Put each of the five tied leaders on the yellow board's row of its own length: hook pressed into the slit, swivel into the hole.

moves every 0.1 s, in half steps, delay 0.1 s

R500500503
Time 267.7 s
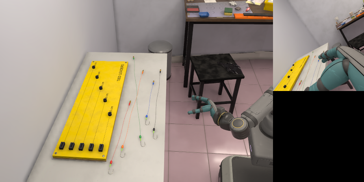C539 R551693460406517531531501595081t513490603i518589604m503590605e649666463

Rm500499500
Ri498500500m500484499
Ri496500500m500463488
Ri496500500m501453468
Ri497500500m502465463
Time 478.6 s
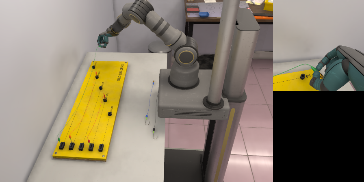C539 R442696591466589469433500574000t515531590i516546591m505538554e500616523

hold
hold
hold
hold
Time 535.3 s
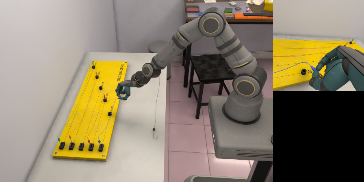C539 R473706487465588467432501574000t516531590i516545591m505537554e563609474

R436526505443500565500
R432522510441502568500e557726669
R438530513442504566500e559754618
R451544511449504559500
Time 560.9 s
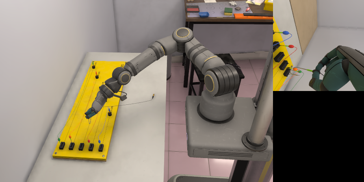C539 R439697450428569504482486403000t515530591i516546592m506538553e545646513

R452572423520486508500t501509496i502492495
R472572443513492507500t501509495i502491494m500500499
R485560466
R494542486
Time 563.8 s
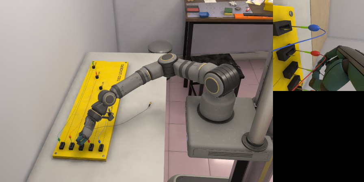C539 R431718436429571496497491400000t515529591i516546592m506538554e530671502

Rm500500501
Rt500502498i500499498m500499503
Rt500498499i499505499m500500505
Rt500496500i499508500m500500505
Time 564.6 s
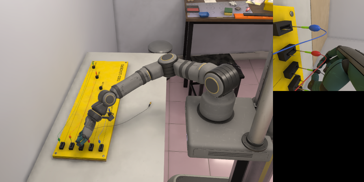C539 R431718436429571496497491400008t515525590i515554592m506537561e530671502

hold
hold
R499498501500502497500
R497496500498512484500
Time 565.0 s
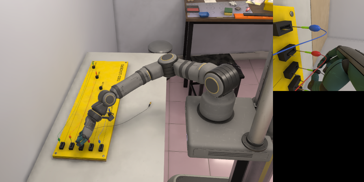C539 R431718436429571496497491400007t515525590i515554592m506536562e530671502

R499496499497522472500
R497494497495534456500
R496492499492542448500
R494492497492546442500
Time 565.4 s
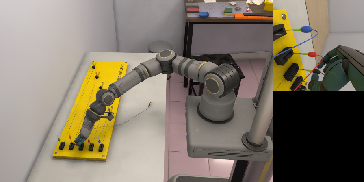C539 R431718436440580502485491402007t515525590i515554592m506536562e527664500

R494492500493546444500e461454451
R496494499495542448500e469470454
R497494500495534459500
R497496500497522475500
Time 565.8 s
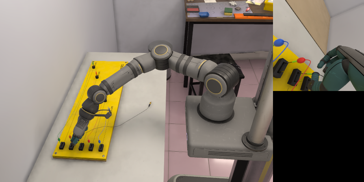C539 R431718436470595510458496409007t515525590i515554592m506536562e520655493

hold
hold
hold
hold
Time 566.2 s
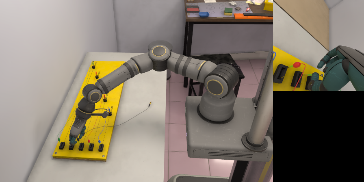C539 R431717436482598511449500414007t515525590i515554592m506536562e518654489

hold
hold
R496502504
R495502509t500502500i500497500
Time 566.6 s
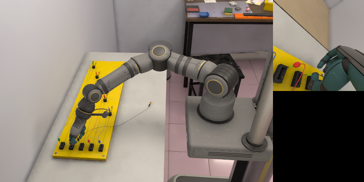C539 R431717436482598511449500414007t515525590i515554592m506536562e518654489

Rt500505500i501495500
hold
R499500501t500503500i501495500
Rt500497500i500495500
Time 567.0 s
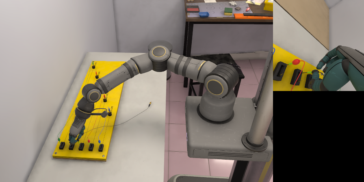C539 R430718437482598511449500414002t515529590i515550592m506536562e518654489

Ri500495500
Ri501495500
Rt500506498i501495497m500500499
Rt501513494i502491493m500500497
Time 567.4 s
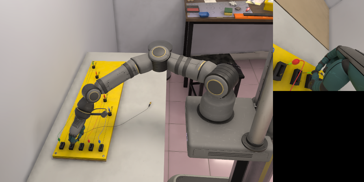C539 R430718437482598511449500414002t515526590i516545592m506536562e518654489

Rt502518490i503487489
R501500501t502517491m500500497
R503500500t502518491i503485489m500500497
R504500499
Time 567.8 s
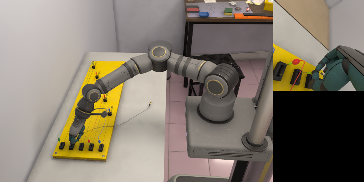C539 R430718437482598511449500414000t514528590i516545592m506537559e518654489

R506500497m500500497
R506500497
R504502499
Rt503517490i503484488m500500498
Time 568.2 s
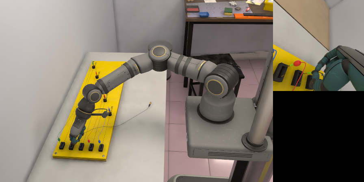C539 R431718437482598511449500414000t514529591i516545592m506537556e518654490

R500502500
hold
Rm500501499
hold
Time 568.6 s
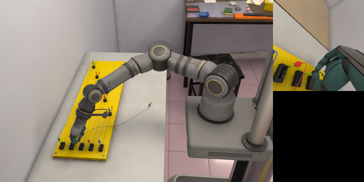C539 R431718436482598511449500414000t514529591i516545592m506537554e518654490

hold
hold
R500506503
R500510503
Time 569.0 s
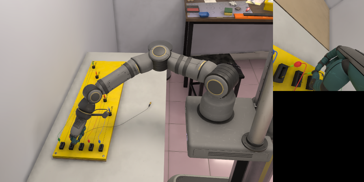C539 R431718436482598511449500414000t514529591i516545592m506538553e518654490

R500514503
R500518503
R500520503
R500520503
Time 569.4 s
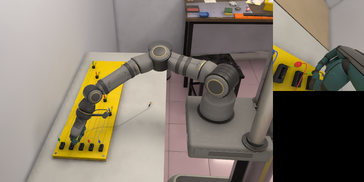C539 R431718436481598510449500414000t514529590i516545592m506538553e518654489

R500520503
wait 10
R500510503t502514493i502487492
R500502500t501505498i501495498
R500500500t500499500i500501500
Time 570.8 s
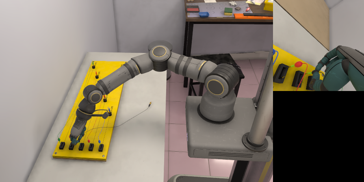C539 R431718436482598511449500414000t514529590i516545592m506538553e518654489

R500498500t500498500
R500490500t500498500i500503500
R501476501501500501500t500497500i500503500
R507460510506504508500t500496500i499506500m500500501
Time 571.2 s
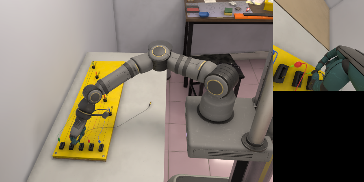C539 R431718436482598511449500414003t514527590i516547592m506538553e518654489

R515446520513510515500t500498500i499506500m500499505e523436519
R527442529523518528500t500500501m500499506
R540446533529524536500i499502500m500499506
R549456533533524540500m499500504e550352468
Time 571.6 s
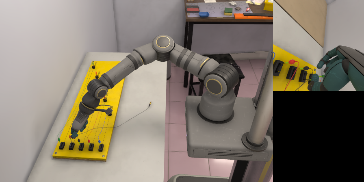C539 R433709440473594521443502418008t514525591i515553592m506536558e522643492

R553464529532524539500m499500503e546394475
R549468525530524538500
R540468519526522536500
R530470515522518532500
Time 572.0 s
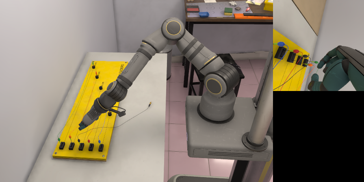C539 R441703446457579543432503427008t514525591i515554592m505536562e530624488

R517480508513512521500
hold
hold
hold
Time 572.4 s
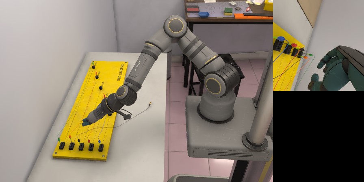C539 R444699447452570552427500432008t514525591i515554592m505536562e532622489

hold
hold
B493500500
B478500500
R506496500 B463501500
